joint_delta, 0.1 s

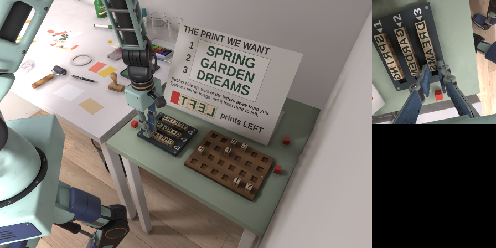R joints -26 39 17 125 -33 20 -63, 319 253 41, 0 0 -100, -71 -70 0, 17. Torso joints 356. Base. Camera 316 -364 673, 14 69 -71, 98 -21 -1

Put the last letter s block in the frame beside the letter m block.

R501500501500498500497511 B500500500
